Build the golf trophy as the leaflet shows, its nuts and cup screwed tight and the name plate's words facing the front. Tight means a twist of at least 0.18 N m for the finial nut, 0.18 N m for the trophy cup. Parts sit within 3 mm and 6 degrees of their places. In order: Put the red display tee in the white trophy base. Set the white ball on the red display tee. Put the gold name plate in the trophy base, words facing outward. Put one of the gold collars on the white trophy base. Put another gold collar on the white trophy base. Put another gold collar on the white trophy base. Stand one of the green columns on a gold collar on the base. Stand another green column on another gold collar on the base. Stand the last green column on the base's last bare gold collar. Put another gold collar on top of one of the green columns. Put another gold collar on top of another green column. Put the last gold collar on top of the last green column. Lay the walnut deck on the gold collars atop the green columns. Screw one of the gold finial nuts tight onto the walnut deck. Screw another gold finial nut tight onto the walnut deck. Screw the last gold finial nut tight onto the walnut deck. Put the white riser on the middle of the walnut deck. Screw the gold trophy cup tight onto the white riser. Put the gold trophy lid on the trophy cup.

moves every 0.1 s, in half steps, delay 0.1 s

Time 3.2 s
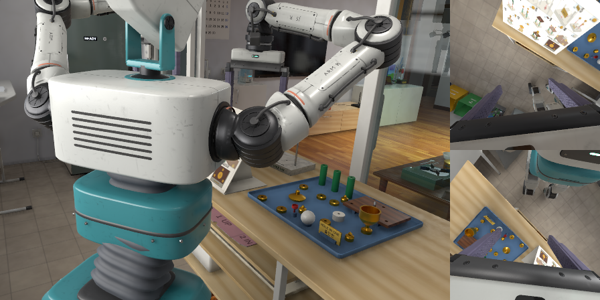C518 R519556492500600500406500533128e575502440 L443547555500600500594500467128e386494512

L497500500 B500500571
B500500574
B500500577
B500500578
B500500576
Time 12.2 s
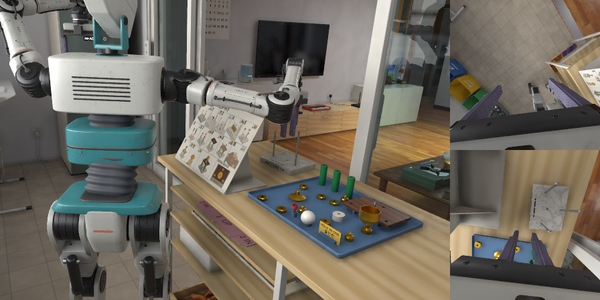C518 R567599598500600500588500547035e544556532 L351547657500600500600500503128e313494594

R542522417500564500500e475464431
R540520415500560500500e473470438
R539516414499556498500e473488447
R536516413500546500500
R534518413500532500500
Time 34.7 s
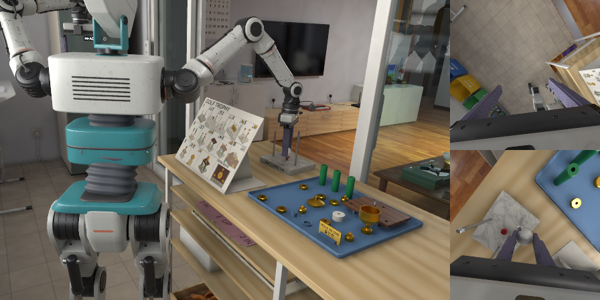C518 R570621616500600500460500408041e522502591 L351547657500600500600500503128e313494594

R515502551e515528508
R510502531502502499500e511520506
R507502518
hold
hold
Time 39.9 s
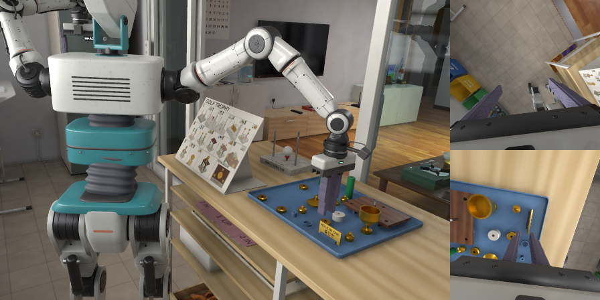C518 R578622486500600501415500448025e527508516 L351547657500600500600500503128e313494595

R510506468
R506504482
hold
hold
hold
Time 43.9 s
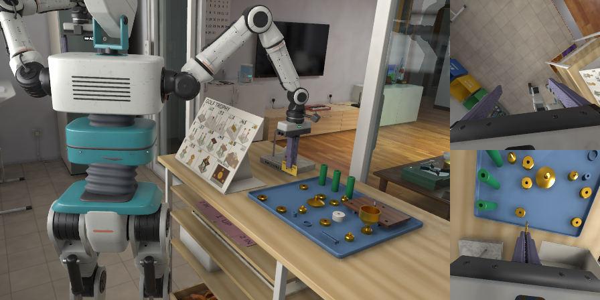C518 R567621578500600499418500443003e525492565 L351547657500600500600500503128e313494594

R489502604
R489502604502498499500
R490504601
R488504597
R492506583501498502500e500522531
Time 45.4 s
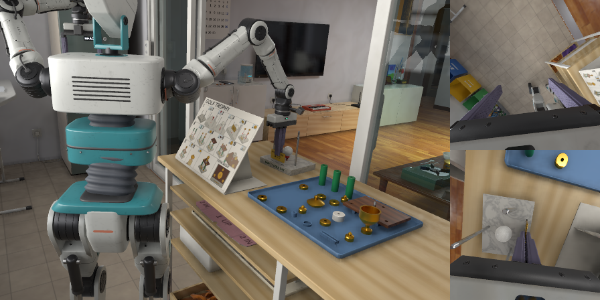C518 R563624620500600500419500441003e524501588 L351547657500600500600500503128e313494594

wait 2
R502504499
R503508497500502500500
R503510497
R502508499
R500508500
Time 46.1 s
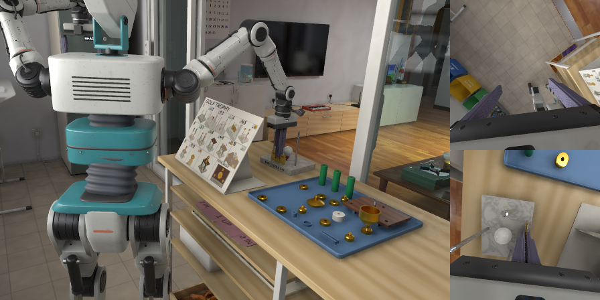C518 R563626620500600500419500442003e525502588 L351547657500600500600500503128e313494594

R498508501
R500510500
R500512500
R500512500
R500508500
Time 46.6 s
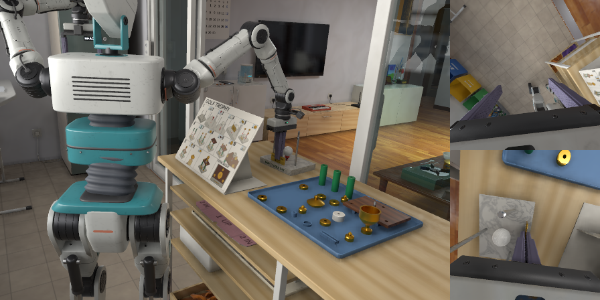C518 R563629620500600500419500442003e526504588 L351547657500600500600500503128e313494594

R500504500
hold
hold
R500502500500500500515
hold
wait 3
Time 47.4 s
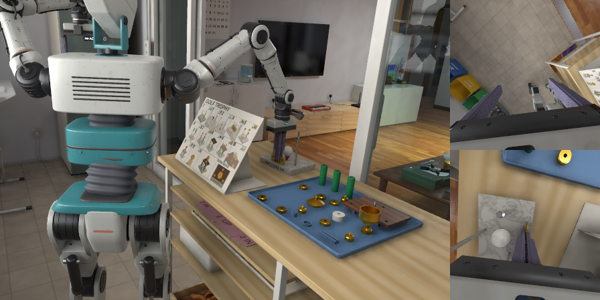C518 R563630620500600500419500442003e526505589 L351547657500600500600500503128e313494594

hold
R500498500
R500488500
R502478496
R506474479
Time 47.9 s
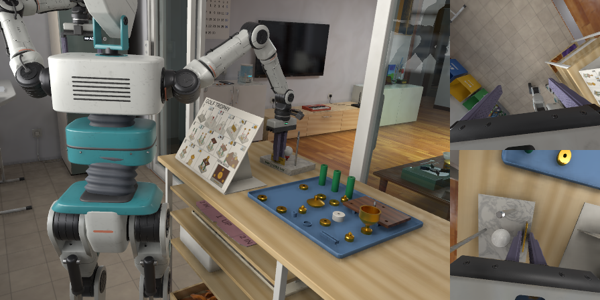C518 R563629620500600500419500442018e526504589 L351547657500600500600500503128e313494594

R513478457500502500500
R522488434500506500500
R528498416500508500519
R532504409500510500500
R532506409500512500532
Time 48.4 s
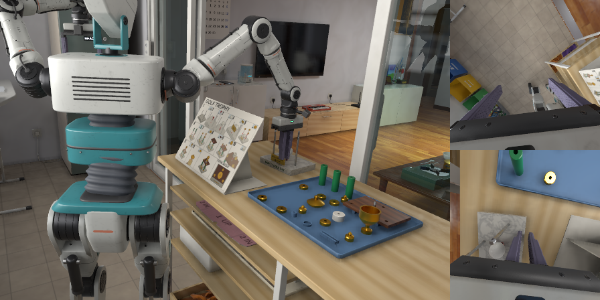C518 R567624608500600500417500444018e527499579 L351547657500600500600500503128e313494594

R530510409500512500500
R530512409499510498500
R531514413497510500500
R529514420497510500500
R524514432
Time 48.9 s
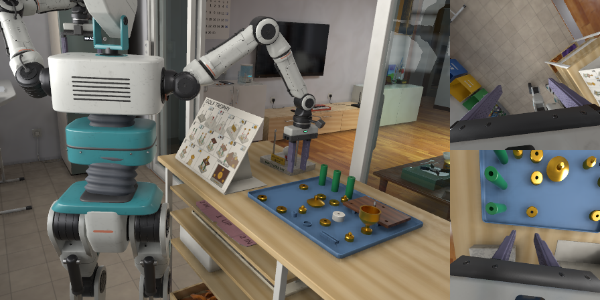C518 R576627580500600501411500454050e532500565 L351547657500600500600500503128e313494594

R518512447500504500500
R513510465500504500500
R507508481
R503504492
R503502497
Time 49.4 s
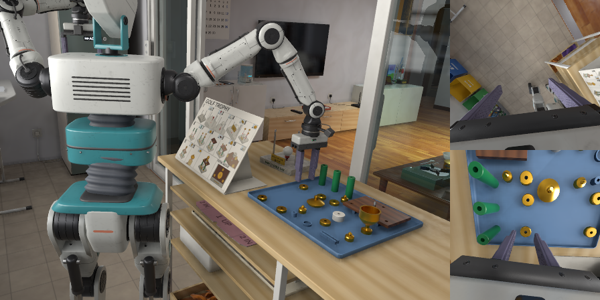C518 R580630568500600501409500458050e535503559 L351547657500600500600500503128e313494594

hold
R500500500
hold
hold
R497508500
R497520500
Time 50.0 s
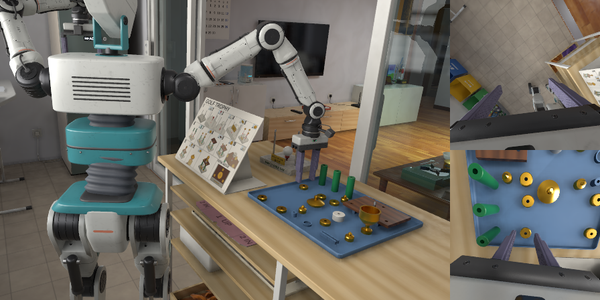C518 R580631567500600500409500458050e535504559 L351547657500600500600500503128e313494594

R497528500
R500530500
R500524500
R500516500
hold
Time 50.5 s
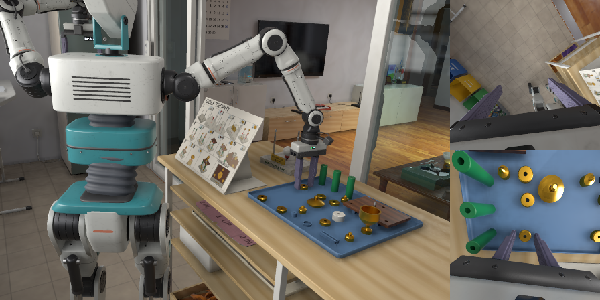C518 R580638567500600500409500458050e538508559 L351547657500600500600500503128e313494594

hold
R500500500500500500473
hold
hold
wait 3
R500498500
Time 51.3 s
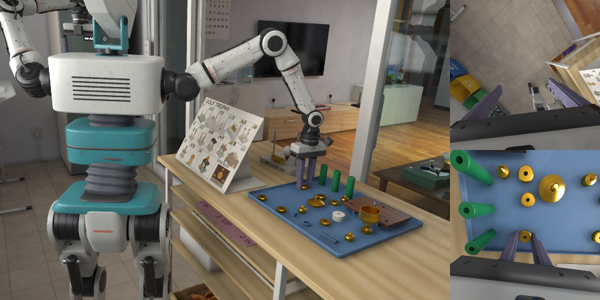C518 R580638567500600500409500458032e538509560 L351547657500600500600500503128e313494594

R500488500
R500472503
R495454515
R490442532
R484442556500504500500
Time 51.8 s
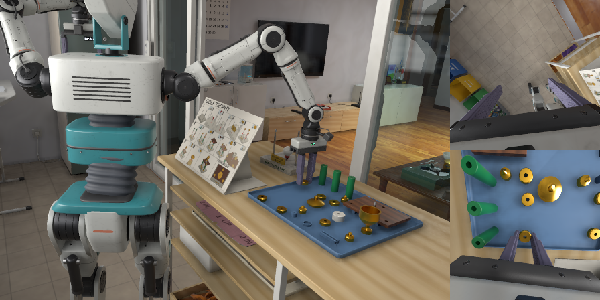C518 R580634568500600500409500458032e535504560 L351547657500600500600500503128e313494594

R479446576500506500500
R474446583500506500500
R472444584501506502500
R472444584501506502500
R472448584501508502500e465478533
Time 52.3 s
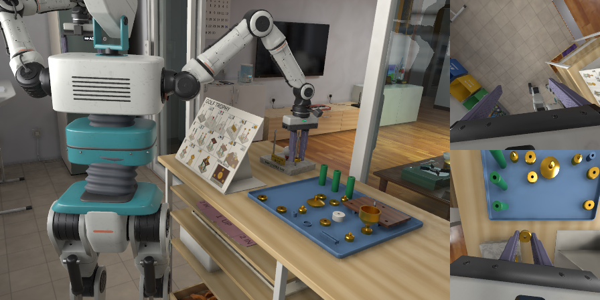C518 R574616588501600500407500462032e525494571 L351547657500600500600500503128e313494594

R472452587501508502500e476484518
R475456590500508500500e488492508
R476462592500508500500e497500505
R475468593501506502500e507508508
R476474595501506502500e515516511
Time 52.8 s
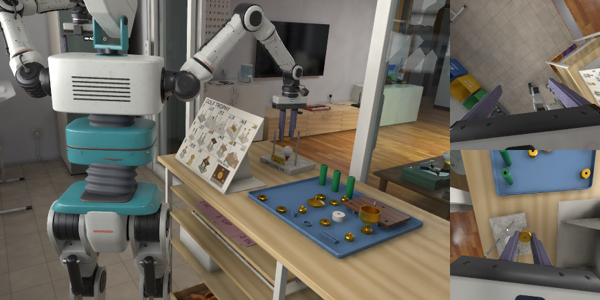C518 R566603613500600499405500469032e519490577 L351547657500600500600500503128e313494594

R480480591500506500500e517524514
R481488577500506500500e519526516
R484494561503504500500e518524511
R491500542e514520507
R497502524e510514505
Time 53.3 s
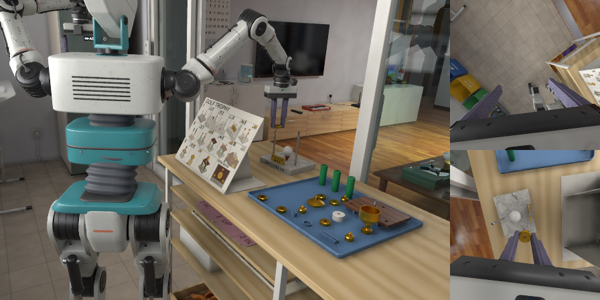C518 R561598634500600499403500474032e523496581 L351547657500600500600500503128e313494594

R499502511e505506503
Re503502500
hold
hold
R500506500
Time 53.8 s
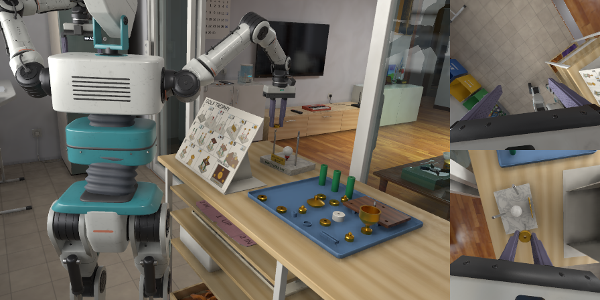C518 R561599639500600500403500474032e525498582 L351547657500600500600500503128e313494594

R500510500
R499512498
R499510498
R502508499
R502508499
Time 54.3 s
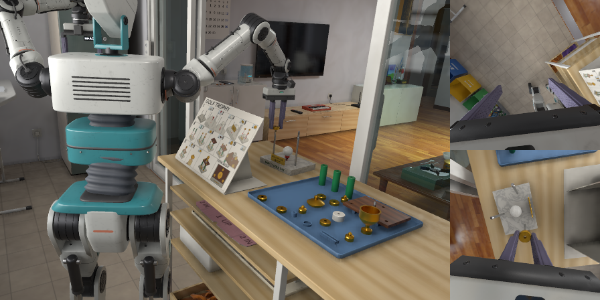C518 R560601639500600500403500474032e525499582 L351547657500600500600500503128e313494594

R501512502
R500522500
R500542500
R500562500
R500576500
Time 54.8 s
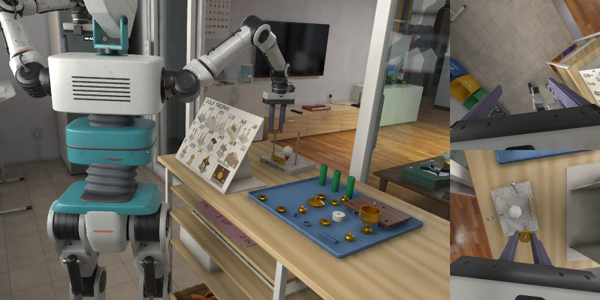C518 R561606639500600500403500474032e526502584 L351547657500600500600500503128e313494594

R500580500
R500576500
R500566500
R500548500
R500530500
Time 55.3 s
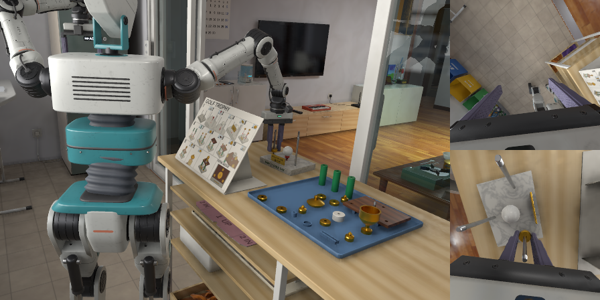C518 R561626639500600500403500474032e530512590 L351547657500600500600500503128e313494594

R500516500
R500508500
hold
R500502500
hold
hold
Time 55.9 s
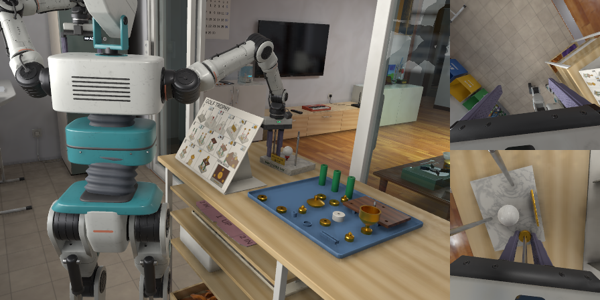C518 R561633639500600500403500474032e531515591 L351547657500600500600500503128e313494594

R500502500500500500512
hold
hold
hold
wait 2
R500492500
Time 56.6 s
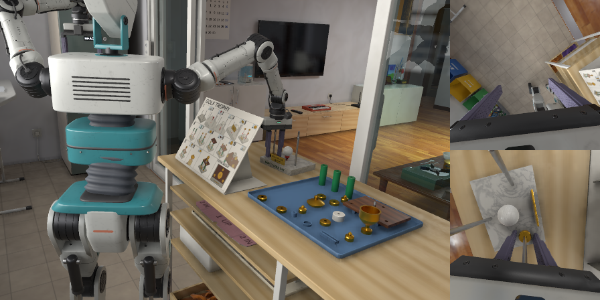C518 R561633639500600500403500474044e531515592 L351547657500600500600500503128e313494594

R500478500
R495464485
R485456461500502500500
R484460432500506500500
R493474409498508501500
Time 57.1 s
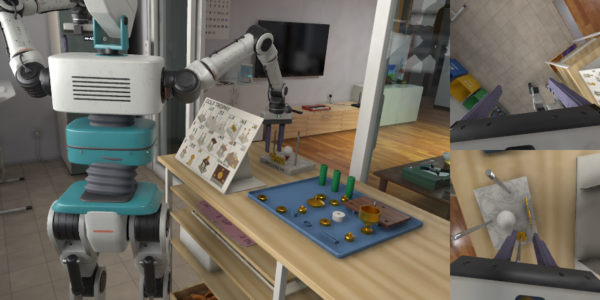C518 R559626635500600500403500475044e529508587 L351547657500600500600500503128e313494595

R509486397498510501500
R529494399500510500500
R542498401498510501503
R548500403497512500500
R551502403497514500505
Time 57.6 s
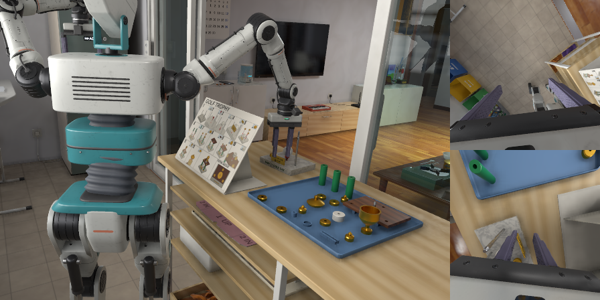C518 R563622608500600501401500484044e530499569 L351547657500600500600500503128e313494595

R550504404499514498500
R550506404499512498500e513510447
R550508404497512500500
R548512403497512500500
R546512403500512500500
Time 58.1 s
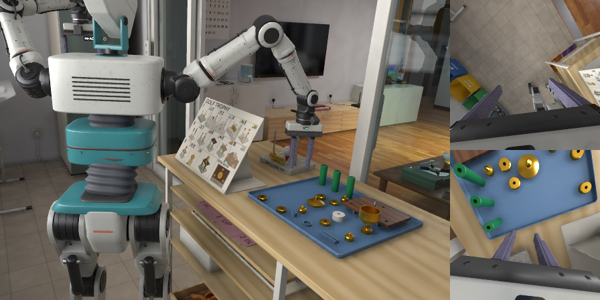C518 R578623578500600500400500497049e533500555 L351547657500600500600500503128e313494594

R544514404500512500500
R545516406499510498500
R538518415499508498500
R529518430499508498500
R522516449
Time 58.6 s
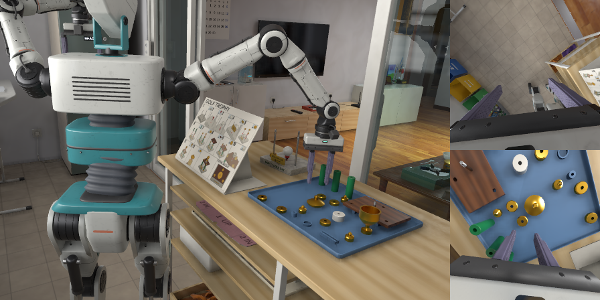C518 R589627555500600501400500506049e536507543 L351547657500600500600500503128e313494594

R514512470
R505510485
hold
R502502499
hold
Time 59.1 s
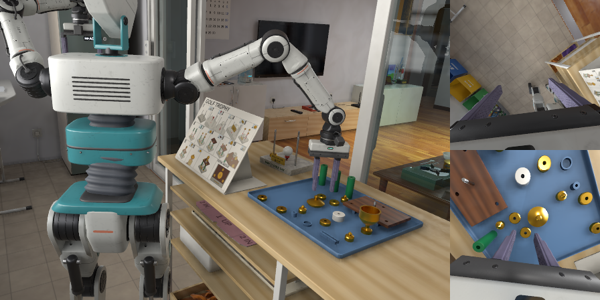C518 R592631547500600500400500509049e538511541 L351547657500600500600500503128e313494594

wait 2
R500508500
R497518500
R497528500
R498532501
R500524500
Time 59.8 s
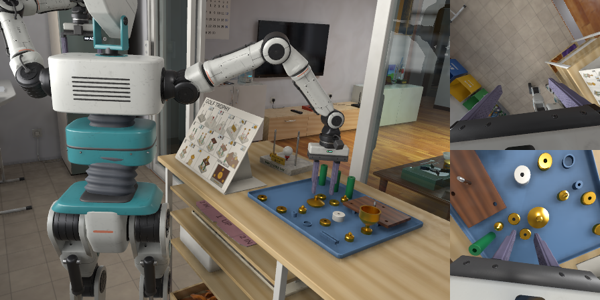C518 R591633547500600500400500509049e539513541 L351547657500600500600500503128e313494594

R500514500
R500506500
hold
hold
R500500500500500500474
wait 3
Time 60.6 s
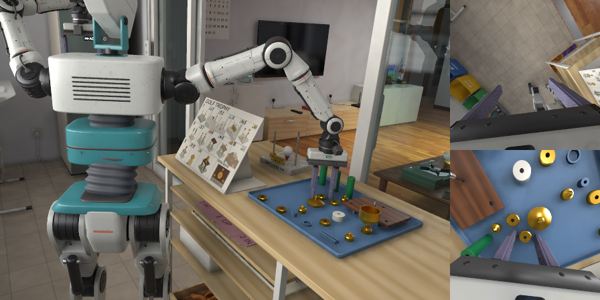C518 R591638547500600500400500509049e541515542 L351547657500600500600500503128e313494594

hold
hold
R500498500
R500486500e496492493
R500470503e491480492
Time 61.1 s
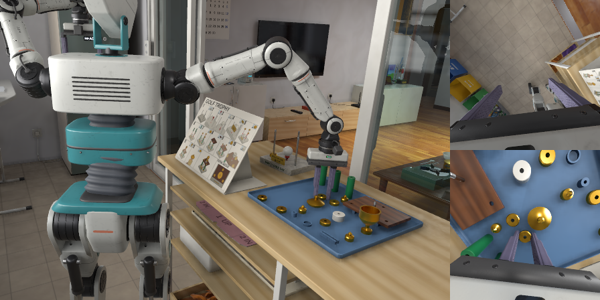C518 R591638547500600500400500509033e541515542 L351547657500600500600500503128e313494594

R496454520500498500500e486470499
R494442539500494500500
R492440562498482501500
R493444577498470501500
R494450579501464502500
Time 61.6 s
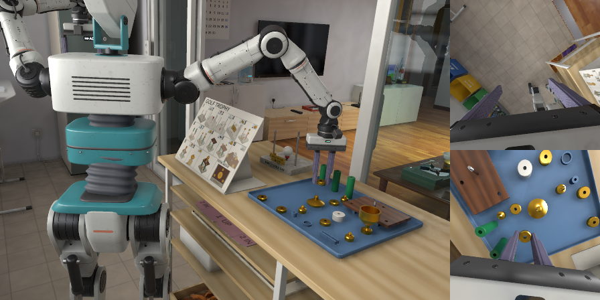C518 R591627553501600500400501505033e536507543 L351547657500600500600500503128e313494594

R494454576501462502500
R496456572501462502500
R496460569502464499500
R498462568502464499500
R499462567501464502500
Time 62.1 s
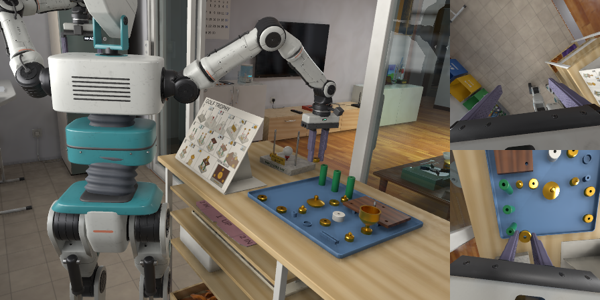C518 R589613574500600500405500470033e534502548 L351547657500600500600500503128e313494594

R502464567501464502500
R501468565500464500500
R502470567500464500500
R502472570500462500500
R499478572502462499500
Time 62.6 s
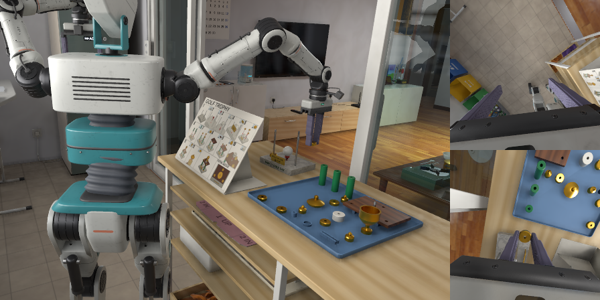C518 R590602595500600499423500436033e535504554 L351547657500600500600500503128e313494594

R497484574503464500500
R497486579501464502500
R492492583500464500500
R489498586502464499500
R486500588502466499500
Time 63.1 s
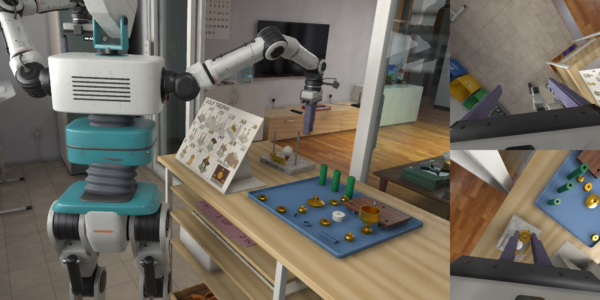C518 R589598614500600499448499414033e538510565 L351547657500600500600500503128e313494594

R487502577502472499500
R488504566503478500500
R491502548503486500500
R495504528
R498504513
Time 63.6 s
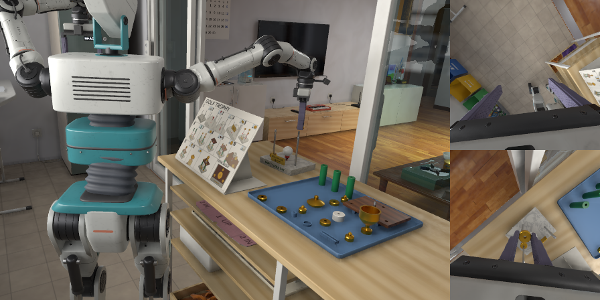C518 R586598635500600499473499404033e537517580 L351547657500600500600500503128e313494594

hold
hold
hold
R501506502
R500510503
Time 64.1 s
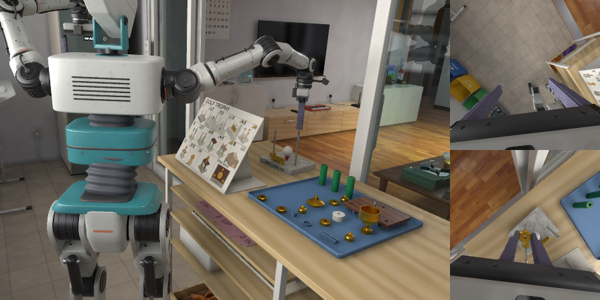C518 R586599637500600500474500403033e537517581 L351547657500600500600500503128e313494594

R500510503
R500508500
R500508500
R500508500
R500514500
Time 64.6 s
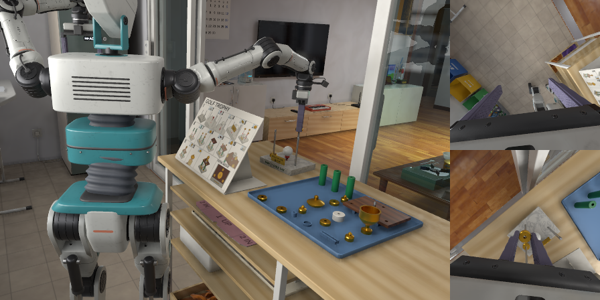C518 R586601637500600500474500403033e537518582 L351547657500600500600500503128e313494594

R500526500
R501546502
R501564502
R501598502
R504606502
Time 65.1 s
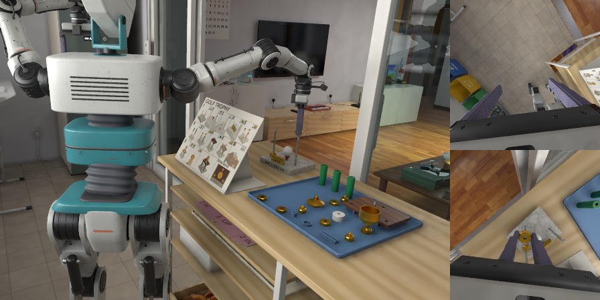C518 R586605637501600500474501403033e538521583 L351547656500600500600500503128e312494594

R501576502
R504560502
R504548502
R503532503
R503516503
